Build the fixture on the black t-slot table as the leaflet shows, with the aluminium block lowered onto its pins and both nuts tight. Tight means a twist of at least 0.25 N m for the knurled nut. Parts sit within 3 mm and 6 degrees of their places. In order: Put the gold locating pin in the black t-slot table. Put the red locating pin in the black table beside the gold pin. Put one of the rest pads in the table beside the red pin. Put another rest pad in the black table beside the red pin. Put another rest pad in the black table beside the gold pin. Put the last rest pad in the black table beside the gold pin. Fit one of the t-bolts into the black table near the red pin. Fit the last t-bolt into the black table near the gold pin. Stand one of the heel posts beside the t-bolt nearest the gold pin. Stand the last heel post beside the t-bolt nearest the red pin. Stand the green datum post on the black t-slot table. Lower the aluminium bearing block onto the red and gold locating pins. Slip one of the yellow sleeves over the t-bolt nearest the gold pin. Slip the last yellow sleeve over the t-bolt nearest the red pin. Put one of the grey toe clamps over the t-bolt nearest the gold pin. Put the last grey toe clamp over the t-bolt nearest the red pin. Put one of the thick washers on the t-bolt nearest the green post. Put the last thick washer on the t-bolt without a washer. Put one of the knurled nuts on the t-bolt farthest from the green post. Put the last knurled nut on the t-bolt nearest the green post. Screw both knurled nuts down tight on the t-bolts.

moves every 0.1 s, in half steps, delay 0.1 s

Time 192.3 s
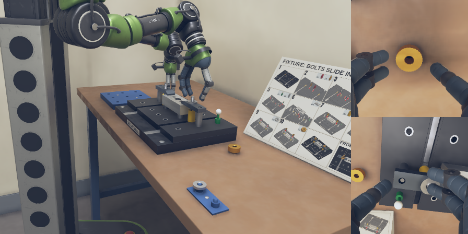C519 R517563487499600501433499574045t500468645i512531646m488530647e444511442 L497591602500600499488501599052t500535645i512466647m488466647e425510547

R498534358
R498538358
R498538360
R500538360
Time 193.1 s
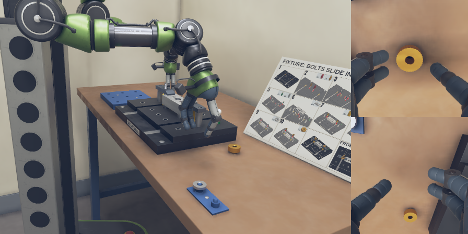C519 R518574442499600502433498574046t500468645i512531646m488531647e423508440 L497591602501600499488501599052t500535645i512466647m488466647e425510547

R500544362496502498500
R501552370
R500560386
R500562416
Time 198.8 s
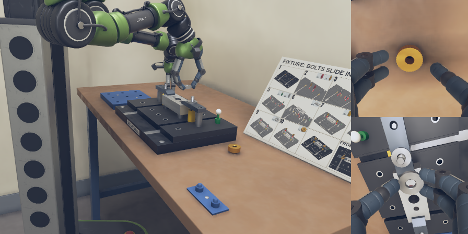C519 R511558507501600499407501462023t500480645i512520646m488519647e438511435 L497591602500600499488501599052t500535645i512466647m488466647e425510547

R446458633502448500500
R441464630500448500500
R437474630500448500500
R439500618500454502500
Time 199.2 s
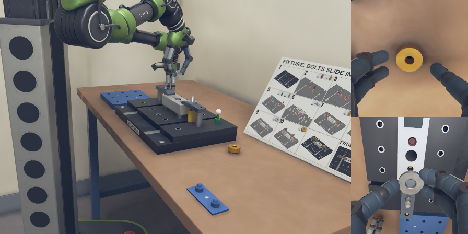C519 R502552528502600499422501438023t500480645i512520646m488519647e445512442 L497591602500600499488501599052t500535645i512466647m488466647e425510547

R447536598502462502500
R461562569502472502500
R477570538
R489556515502492500500
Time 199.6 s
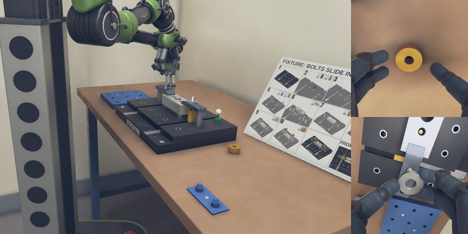C519 R494557544501600499437500423023t500480645i512520646m488519647e449511451 L497591602500600499488501599052t500535645i512466647m488466647e425510547

R496534504
hold
hold
hold
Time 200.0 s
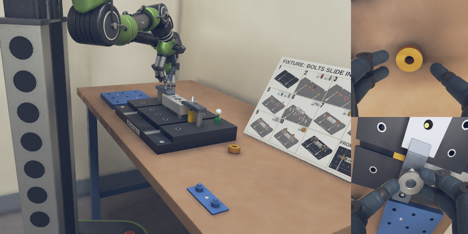C519 R494563545501600500438501421023t500480645i512520646m488519647e449511452 L497591602500600499488501599052t500535645i512466647m488466647e425510547

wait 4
R498498496
hold
hold
hold
R498500498
R498504500
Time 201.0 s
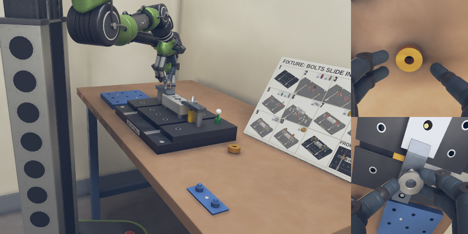C519 R494563545501600500438501421023t500480645i512520646m488519647e449511451 L497591602500600499488501599052t500535645i512466647m488466647e425510547

R498508500500500502500
R498512498
R498514498
R496514498500500502500
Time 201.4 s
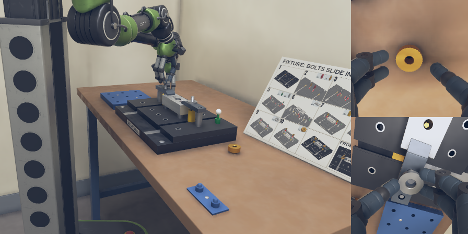C519 R494564545500600500438500421023t500480645i512520646m488519647e449511452 L497591602500600499488501599052t500535645i512466647m488466647e425510547

R496514498
R496514498
R498514498
R498516498
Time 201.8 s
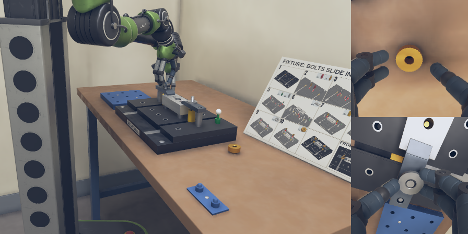C519 R493567545499600500438499421023t500480645i512520646m488519647e449511452 L497591602500600499488501599052t500535645i512466647m488466647e425510547

R498514498
R498512500
R498508500
hold
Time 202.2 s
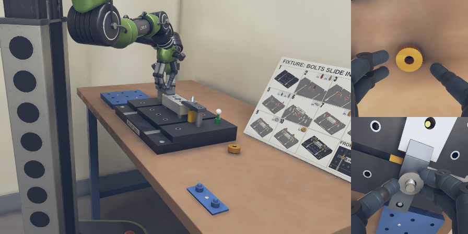C519 R493569545499600500438499421023t500480645i512520646m488519647e449511452 L497591602500600499488501599052t500535645i512466647m488466647e425510547

R498502498
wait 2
Rt500505498i500496499m500495498 L498510500502500500500t500495500i500504500m500504500
Rt500501500i500499500m500499500 L496522502t500497500i500503500m500503500
Rt500499500i500501500m500501500 L496530502i500503500m500503500
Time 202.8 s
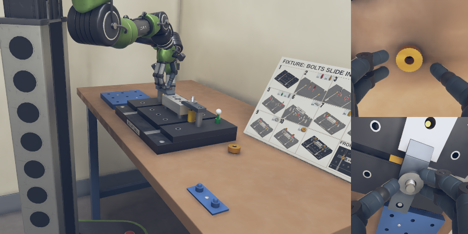C519 R493569545499600500438499421023t500480645i512520646m488519647e450511452 L497591602500600499488501599051t500535645i512467647m488467647e425510547

R498500498t500498500i500503500m500503500 L496530502t500498500i500502500m500502500
R498492498t500497500i500504500m500504500 L498520500t500494499i500505499m500505499
R498482498t500495500i500507501m500506500 Lt500499500i500502500m500502500
R498474498t500493500i500509501m500508500 Lm500500501
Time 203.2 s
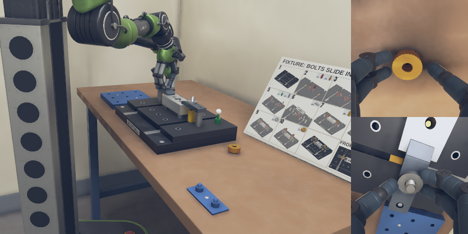C519 R493569545499600500438499421028t500477645i512522646m488522647e450511452 L496596603500600500488500599043t500530645i512470647m488470647e427510547

R498472498i500505500 Li500499500m500499500
R498478498 Lm500499500
hold
Rt500499500
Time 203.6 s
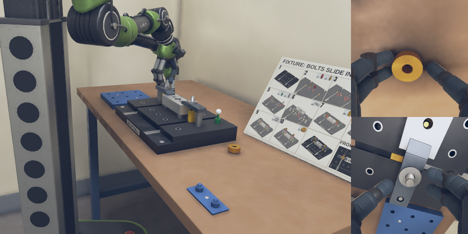C519 R493565545499600500438499421041t500470645i512529646m488529647e449511452 L496596603500600500488500599043t500531645i512471646m488471647e427510547

hold
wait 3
L498498496
hold
hold
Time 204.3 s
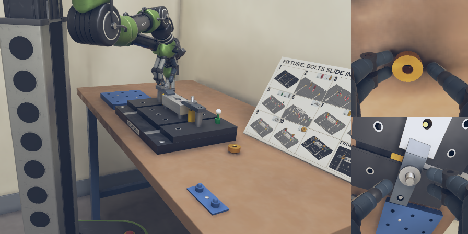C519 R493565545499600500438499421042t500470645i512529646m488529647e449511452 L496597602500600500488500599043t500531645i512471646m488471647e427510547

hold
R515500491500508500500t500496500i500505500m500504500 Lt500496500i500504500m500504500
R533500480500516500500t500495500m500505500 Lm500505500
R559502466500528500500m500504500 Lt500496500i500505500m500505500
R575504455500536498500 Lt500496500i500504500m500505500
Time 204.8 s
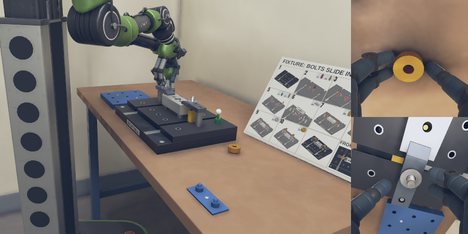C519 R495565544499600500436499423048t500467645i512532646m488532647e450511452 L496596602500600500488500599038t500528645i512473646m488473647e427510547

R586506444498542498500 Lt500496500i500504500m500505500
R591506436498546498500 L498496498t500496500i500505500m500505500
R591504432500548500500 L502482494t500499500i500501500m500502500
R587504428500550498500 L509466487500502500500t500495499i500503499m500504499
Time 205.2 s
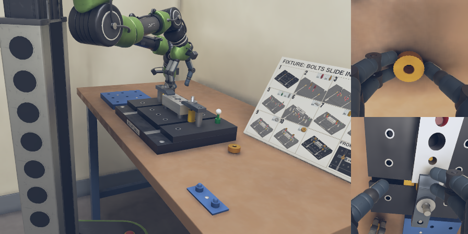C519 R508566536499600499421499439052t500465645i512533646m488534647e451511452 L496596602500600500488500599031t500525645i512477647m488477647e427510547

R583504426500550498500 L523446466500506500500t500491497i500506498m500507497
R578506421498550498500 L536432440500512500500t500489497i500507498m500508497
R574504417498550498500 L546422415500518500500t500489497i500508498m500509497
R570504413498550498500 L547420397500522500500
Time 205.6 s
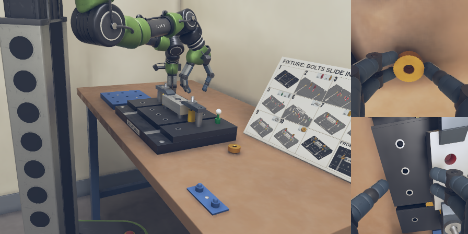C519 R523567525499600500407499463052t500465645i512533646m488534647e452511451 L499590598500600500491500600029t500524645i512477646m488478647e424510548

R565504410500550498500 L540420385500524500500
R561506408500550498500 L529422378500526500500i500508498
R555506404500550498500 L511422374498528500500
R551506401498550498500 L493422373498528500500
